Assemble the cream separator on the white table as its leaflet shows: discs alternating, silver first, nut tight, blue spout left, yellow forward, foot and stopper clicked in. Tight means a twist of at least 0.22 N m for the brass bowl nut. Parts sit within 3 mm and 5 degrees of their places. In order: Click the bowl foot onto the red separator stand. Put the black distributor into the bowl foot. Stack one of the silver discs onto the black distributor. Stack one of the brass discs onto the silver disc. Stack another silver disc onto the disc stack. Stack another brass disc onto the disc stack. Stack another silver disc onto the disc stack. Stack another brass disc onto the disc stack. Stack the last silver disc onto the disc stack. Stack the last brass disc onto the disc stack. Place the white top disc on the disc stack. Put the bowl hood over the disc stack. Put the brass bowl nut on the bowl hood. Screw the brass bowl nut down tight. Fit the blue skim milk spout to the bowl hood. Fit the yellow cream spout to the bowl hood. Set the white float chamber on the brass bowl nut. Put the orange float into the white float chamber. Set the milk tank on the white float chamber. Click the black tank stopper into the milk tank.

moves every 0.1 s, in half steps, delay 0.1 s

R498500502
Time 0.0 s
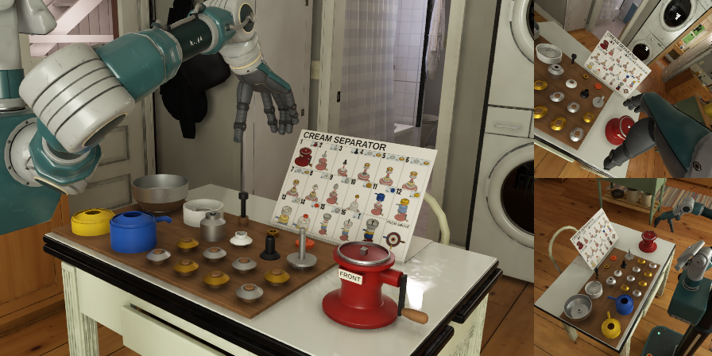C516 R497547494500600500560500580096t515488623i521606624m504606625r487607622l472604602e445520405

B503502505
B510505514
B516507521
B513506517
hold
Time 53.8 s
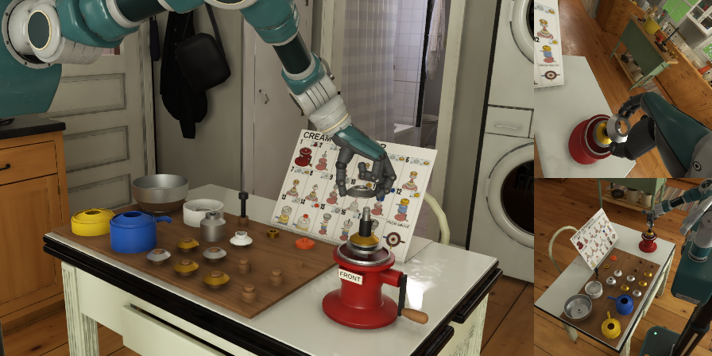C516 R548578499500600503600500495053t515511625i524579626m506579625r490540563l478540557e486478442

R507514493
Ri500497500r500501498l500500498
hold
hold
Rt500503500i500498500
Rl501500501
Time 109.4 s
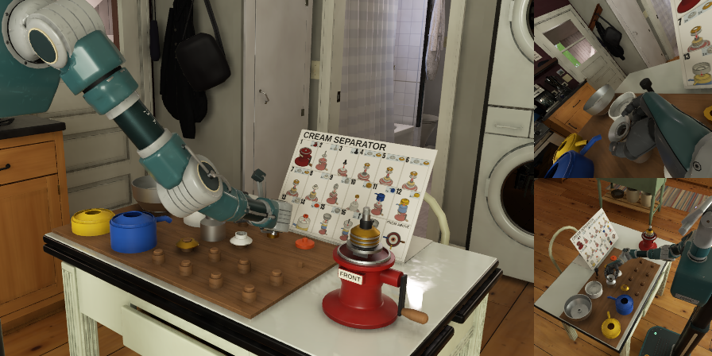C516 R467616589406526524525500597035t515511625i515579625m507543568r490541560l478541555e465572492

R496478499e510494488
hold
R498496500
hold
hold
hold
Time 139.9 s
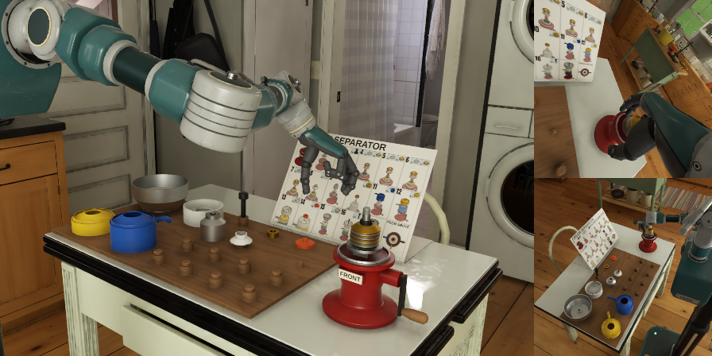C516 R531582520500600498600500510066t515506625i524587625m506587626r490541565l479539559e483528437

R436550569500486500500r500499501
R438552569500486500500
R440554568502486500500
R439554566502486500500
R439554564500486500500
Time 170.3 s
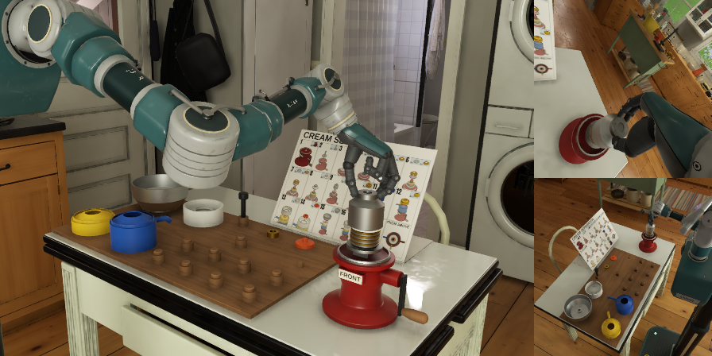C516 R550576498500600495600500494033t514522624i524570625m506570625r490543556l478542551e476540435

R496536499e494512501
R496528499
R496520499
R496508499
hold
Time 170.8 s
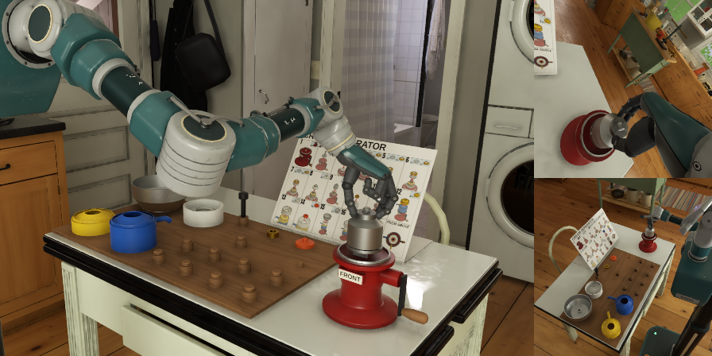C516 R550586498500600495600500494033t515522624i523570625m506570625r490543556l478542551e474542435

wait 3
Rt500505499i500497499m500498500
Rt500499500i500499500m500499500
Ri500501500m500501500
R496496501t500498500i500502500m500502500
R496478503t500498500i500502500m500503500
R493458507t500497500i499502500m500503500
R483460530500494500500t500493500i499508500m500509500r500498503l501498502
R473478552500486500500m500508500r500499503l500499503
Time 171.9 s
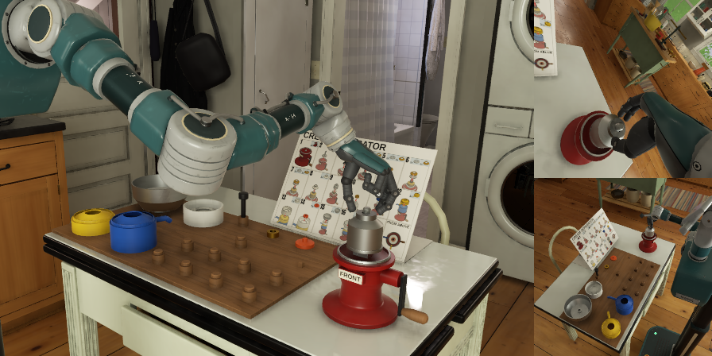C516 R550582498500600495600500494039t515519624i524573625m506574625r490543556l478542551e475541435

R467500571502482500500t500495500i500506500r500498506l501498506
R461520583502480502500r500499503l500500504
R457532587502480502500r500500502l500499502
R457536587502480502500r500498503l500500502
R457540583502480502500
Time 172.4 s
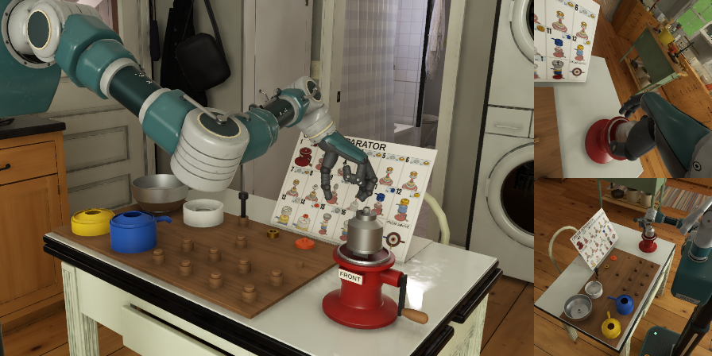C516 R542583516500600496600500509053t515513624i523581625m506581625r490541561l478540556e479543442

R457542583502480500500r500499503
R459544583502480500500r500500502l500500501
R460546581502480500500
R460548581502480502500r500501501l501500501
R460548581502480502500
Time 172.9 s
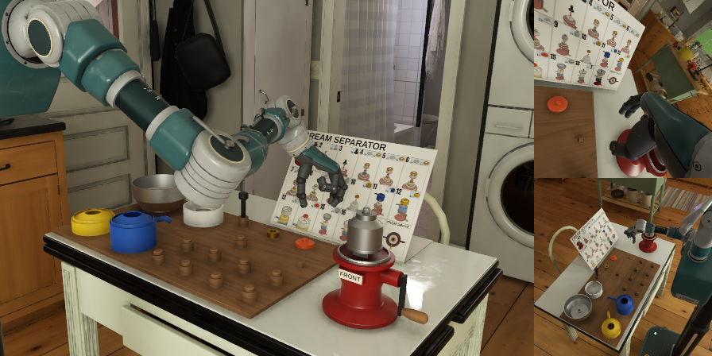C516 R530595542500600497596501529053t515513624i523581625m506581625r490540565l478540558e478554457

R460548581502480500500l501499501
R460548579502480500500
R460550579502480500500
R460550579502482500500
R460550581502482500500e487520559
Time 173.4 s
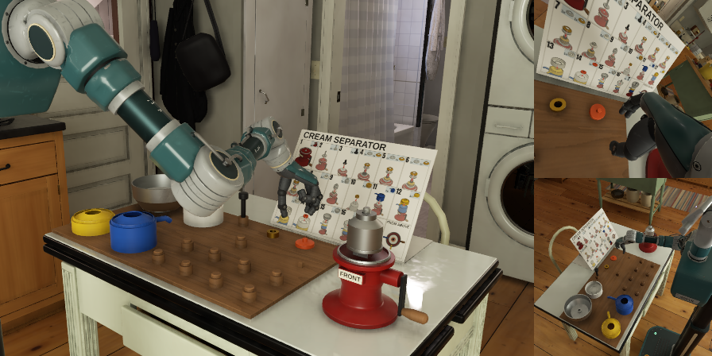C516 R519609564500600498588501547053t515513624i523581625m506581625r490540566l479539560e474564472

R460550579502480500500e487516559
R463548574502482500500e483514558
R466544567504484499500
R472536554502488500500
R477526541502490500500
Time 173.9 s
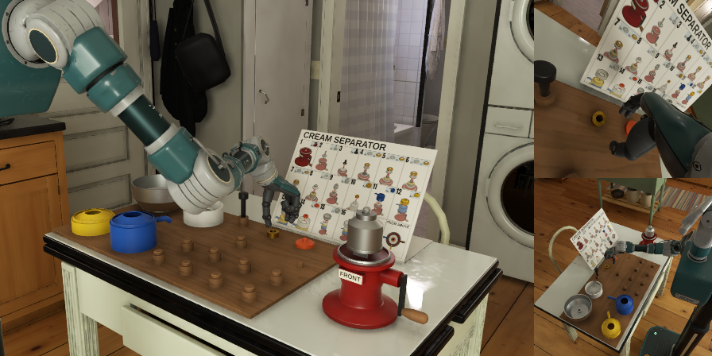C516 R510621584500600499579501561053t515513624i523581625m506581625r490540566l479539560e470569489

R487516527502494500500
R490510514502496500500
R495504505
hold
hold
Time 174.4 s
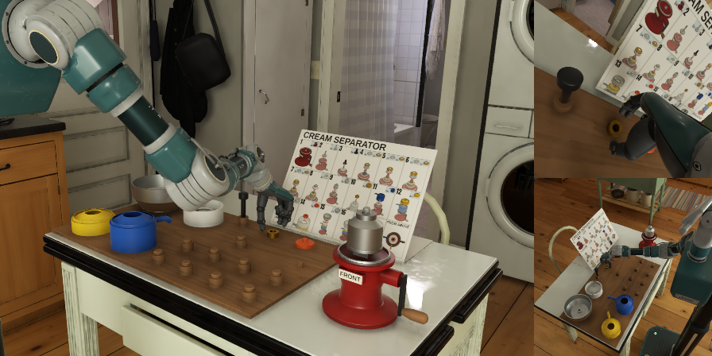C516 R506627593500600500575500566053t515513624i523581625m506581625r490540566l479539560e467570495

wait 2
R498512500t500506500i501495500m500494500
R498526500t500512500i501489500m500489500
R498526500t500512500i500488500m500488500
R498518498t500510500i500489500m500489500
R498510498t500501500i500499500m500499500
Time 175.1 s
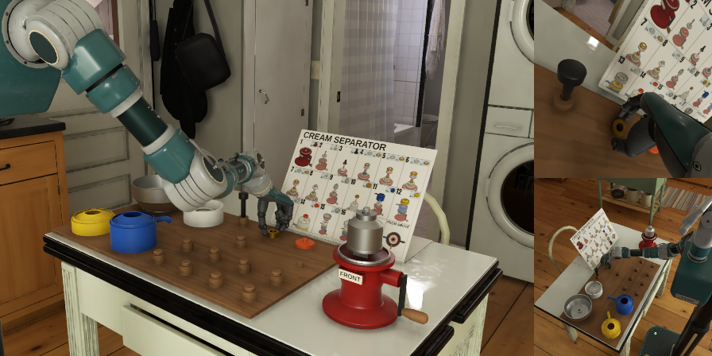C516 R506631593500600500575500566035t515522624i524572625m506572625r490540566l479539560e466570496

Rt500507498i499498499m500497498r500500498l500501498
Rt501514496i499495498m500494497r500500497l500500497
Rt501516496i499493498m500492497l501500497
R498498498t501515496i499492498m500491497r500500497l501500497
Rr500500497
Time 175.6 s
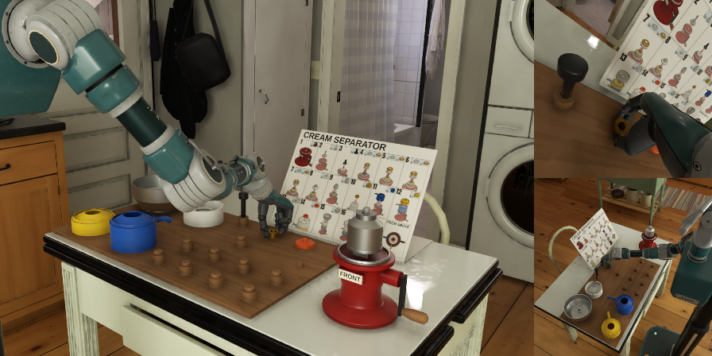C516 R506633593500600500575500566027t515527623i524568625m506569624r490540563l479539557e466571496

Ri499492498l500500498
Rr500500497l500500498
hold
Rt501515496m499492498r500501497l500501498
hold
hold
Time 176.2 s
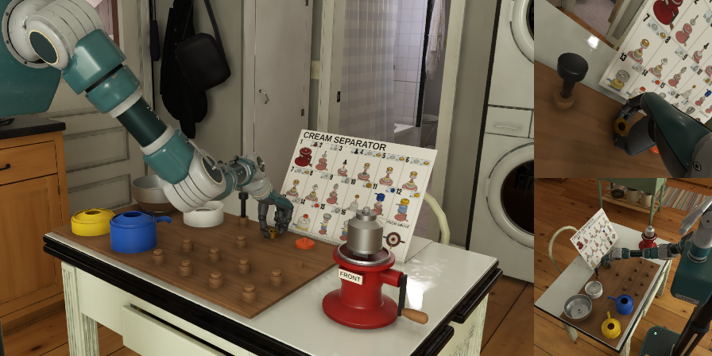C516 R506633593500600500575500566026t515526624i524568625m506568625r490541558l479540553e466571496

R501470494500498500500r499501499l500501499
R505442483500496500500
R515424461500492500500
R523420441500488500500r500501499l500501499
R531420429500486500500e549458424
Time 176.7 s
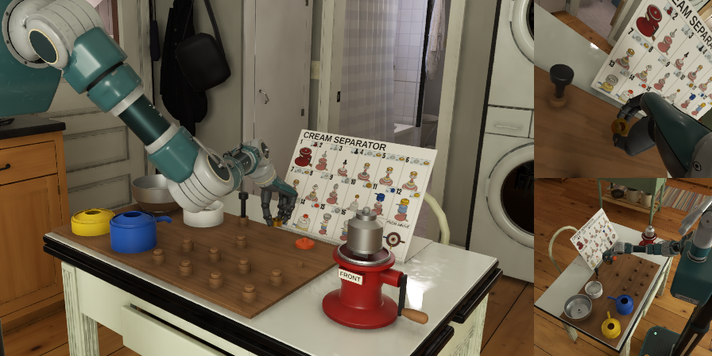C516 R509620587500600500572500569026t515526624i524568625m506568625r490542557l478541552e470568489

R533424425498484500500e548448420
R534426420498482500500
R533430418500482500500
R535432416500484500500
R537436414500482500500
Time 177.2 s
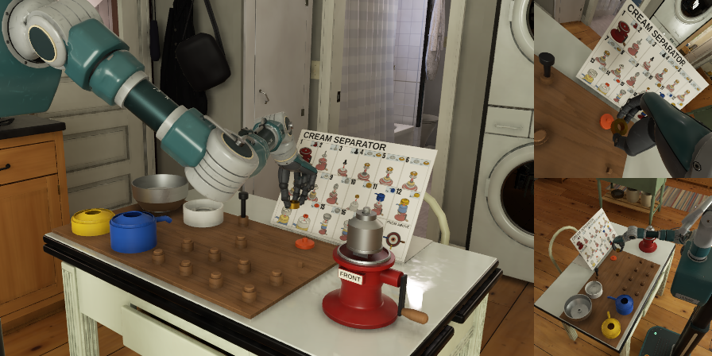C516 R519601565501600500561500580026t515526624i524568625m505567625r490542556l478542551e481555467

R539438413500482500500
R539440413500482502500
R538442411500482502500
R537446414500482500500
R533456425500484500500
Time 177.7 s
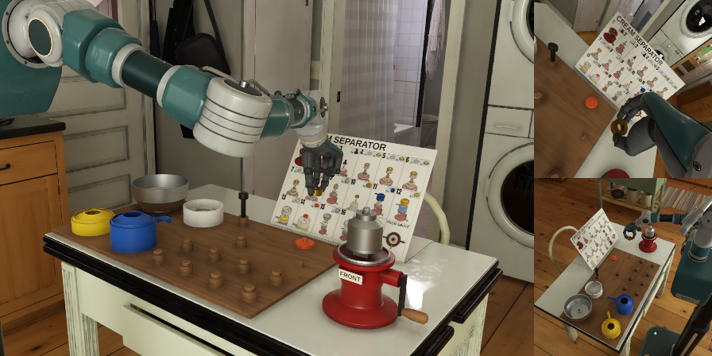C516 R529588543500600500548500588026t515526624i524568625m505567625r490542556l478542551e487531445

R527464436500486500500
R522470443500486500500e511362496
R523470441498486500500
R532470431500488498500
R534474422500488500500
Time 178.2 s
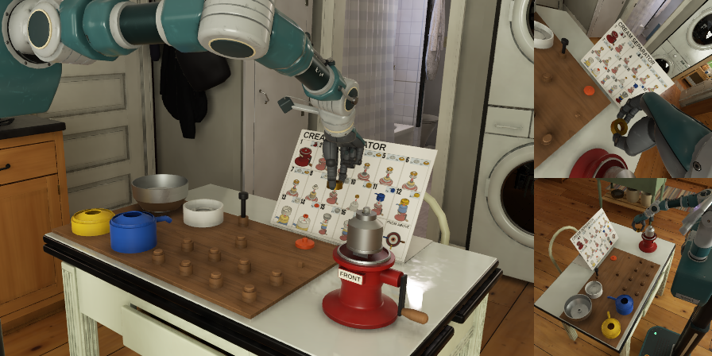C516 R538578522500600499534501594026t515526624i524567625m505567625r490542556l478542551e489496440

R537480414500484500500
R535488414500482500500
R527500428500486500500
R519508448500490500500
R510510468500492500500
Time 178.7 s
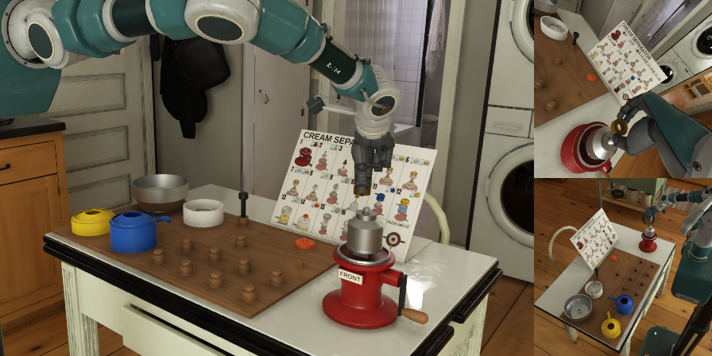C516 R548576501501600499521500598026t515526624i524567625m505567625r490542556l478542551e485490436

R503508483
R499504492498498500500
hold
hold
hold
hold
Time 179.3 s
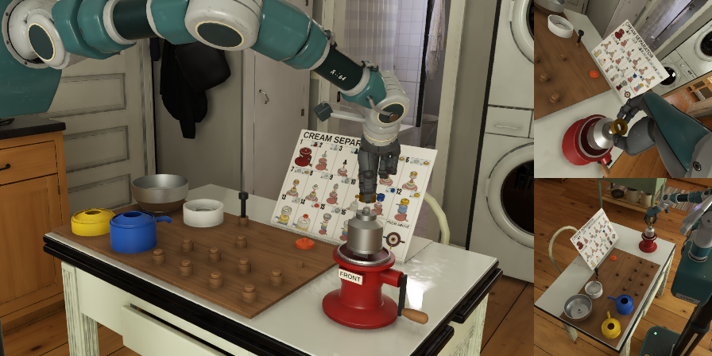C516 R550578498500600499518501598026t515526624i524568625m505567625r490542556l478542551e485492435

R498506498504500499500
R497514496506500499500
R497518496
R496516499
hold
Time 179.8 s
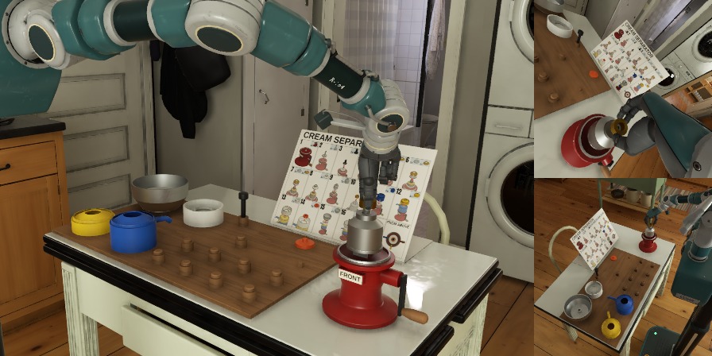C516 R550581498500600502518498598026t515526624i524568625m505567625r490542556l478542551e486493435

R496500501
hold
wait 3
R496500499
Re499516496
R497500496t500515496i498492498r500501499
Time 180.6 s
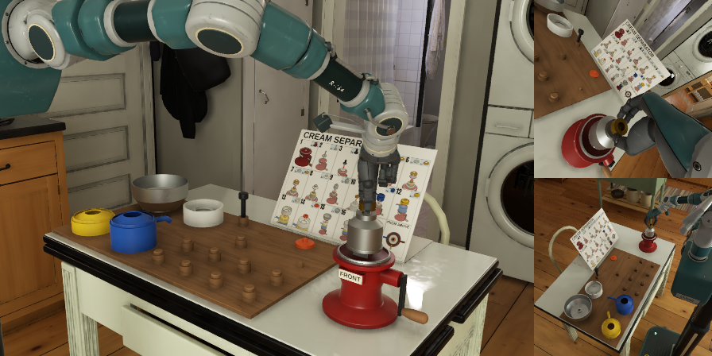C516 R550582498501600502518498598026t515527624i524568625m505567625r490542556l478542551e486494435

R497500496502500500500e499520494
R495500497e496522491
Re499518496
hold
R495502497e502512498
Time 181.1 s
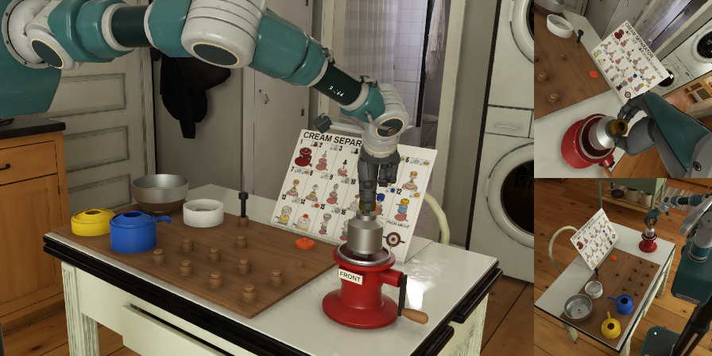C516 R550582498501600503518497598026t515527623i523568625m505568625r490543555l478542551e485498433

Re499516494
R495502497500502500500
Re502512498
hold
hold
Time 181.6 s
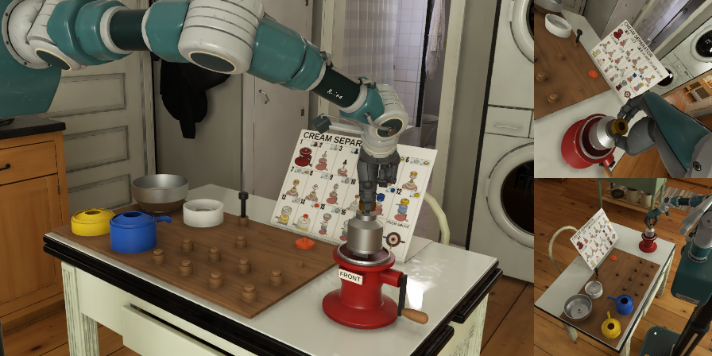C516 R550581498501600503518497598026t514527623i523568625m505568625r490543555l478542551e484500432

R495504495
Re502514502
Re500520500
R495504497
R493506497498500502500
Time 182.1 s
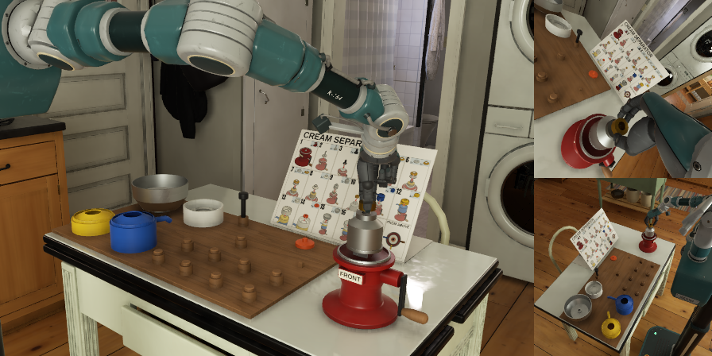C516 R550581498501600503518497598026t514528623i523568625m505568625r490543555l478542551e484501432

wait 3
R493508497
hold
R493508497498502502500
R493510497496510503500
R493510497494522503500
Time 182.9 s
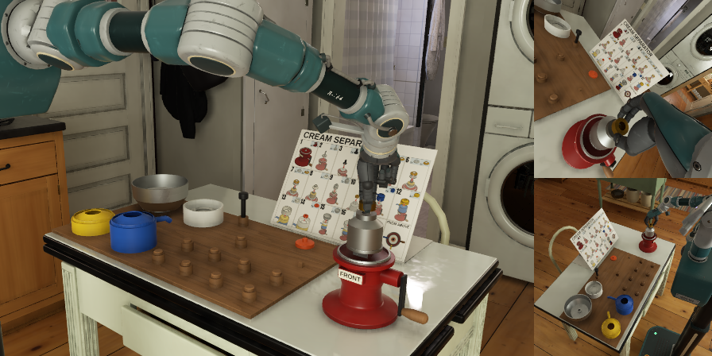C516 R550582498500600502521498598025t514528623i523568625m505568625r490543555l478542551e484501432

R493510497496536503500
R493510495496548503500t504513497i499491498m501491497
R495508495498556500500
R495508495498558500500e486500482
R493506495498558502500
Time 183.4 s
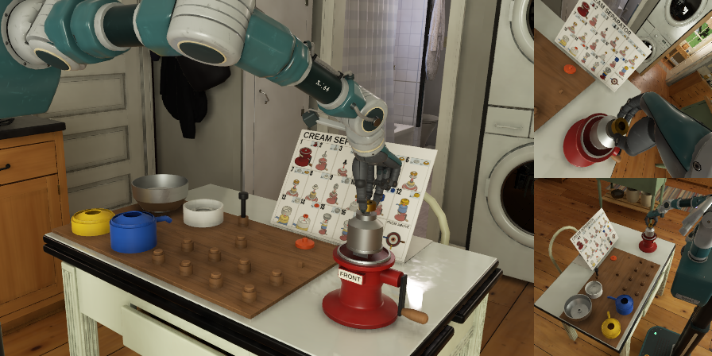C516 R550582498500600501557499582025t514528623i524568625m506568624r490543555l478542551e481497429

R493506495498560502500
R493506495498562500500
R493506495498562500500
R493506493498568502500e509526504
R495508493498578502500
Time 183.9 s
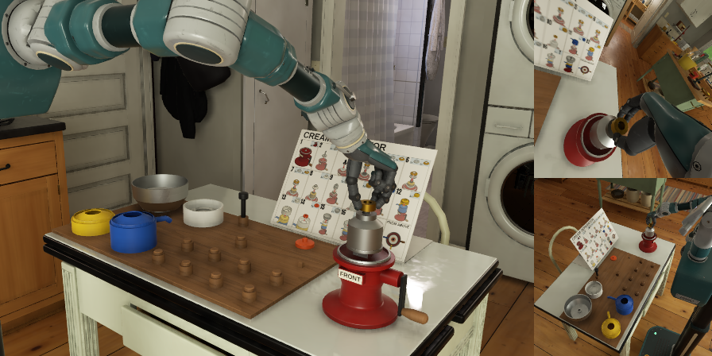C516 R550581499500600501592500538026t516528623i524569625m506568624r490543555l478542551e480497427

R495508495498588500500
R495508495496598501500e540526551
R495508495496602503500e545524565
R495508495498604502500t498514496m500493498
R493508497498604502500
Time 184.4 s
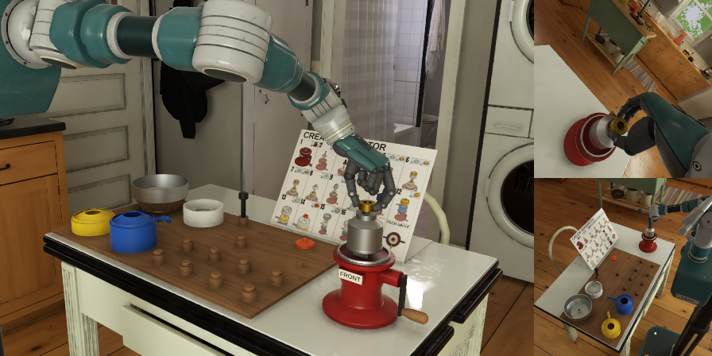C516 R550581499500600501589500455026t517526624i524568625m506567624r490543555l478542551e487504437

R493508497496604503500
R491508498496604503500e537508587
R491508498498604502500t500516496m500495499e536472593
R493502497498604502500e527472591
R493502497498604502500
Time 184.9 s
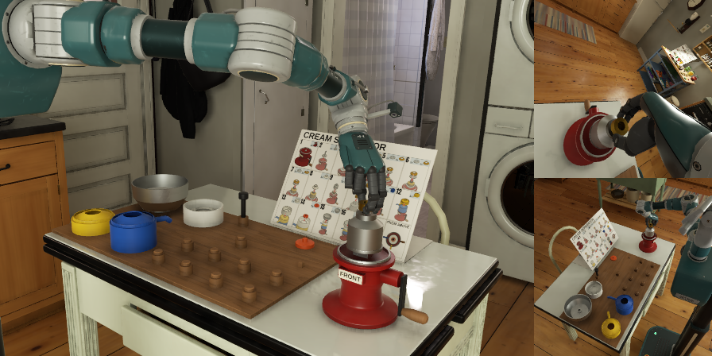C516 R551581499501600501513500401026t515526624i524567625m507566624r490543555l478542551e497506459

R491504498500598502500
R491502498500578502500
R491502498500554502500
R491504498500526502500
R492502500500508502500
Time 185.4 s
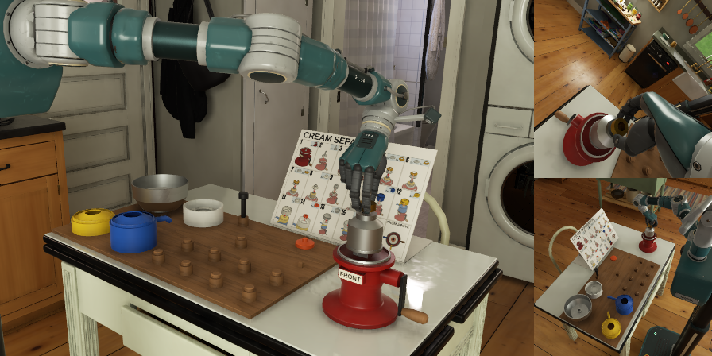C516 R551581499500600500446500416026t514525624i524567624m507566624r490543555l478542551e500508473

hold
Rt502517495
R491504498t502511497i499495499m500497499
R493502497500504500500t500503500i500499500m500499500
R493502497500500500500t500499500i500501500m500501500
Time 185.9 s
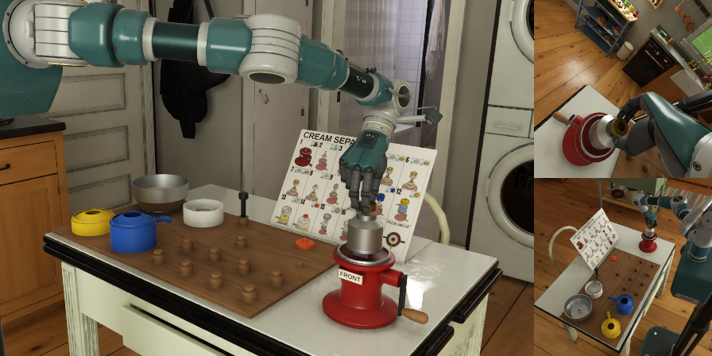C516 R551581498500600500445500417027t515525624i524567625m507566624r490543555l478542551e500508474

R493502497500478500500t500499500i500502500m500502500
R496502499500450500500t500499500i500502500m500503500e499488484
R496500499500422500500t500499500i500503500m500503500
R496498499500404500500t500497500i500505500m500506500r500499502l500499501
R496498499500396500500t500497500m500505501r500498506l501498505
